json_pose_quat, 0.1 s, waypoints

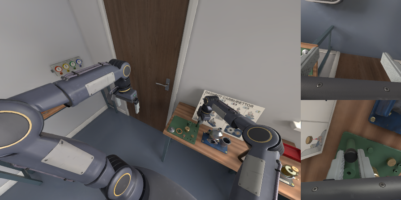R 640 -108 76, 0 0 -100, -94 -35 0, 22. L 331 315 338, 0 0 -100, 0 100 0, 110. Base. Camera 48 37 742, 66 32 -68, 44 -90 0
{"right": {"position": [0.640, -0.108, 0.076], "rotation": [0.000, 0.822, -0.569, 0.001], "gripper": 0.022}, "left": {"position": [0.331, 0.315, 0.338], "rotation": [0.001, 0.000, -1.000, 0.000], "gripper": 0.110}, "base": [0.000, 0.000, 0.000]}

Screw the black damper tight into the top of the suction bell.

{"right": {"position": [0.640, -0.108, 0.133], "rotation": [-0.002, 0.823, -0.568, 0.002], "gripper": 0.019}, "left": {"position": [0.330, 0.314, 0.339], "rotation": [0.000, 0.000, -1.000, 0.000]}}
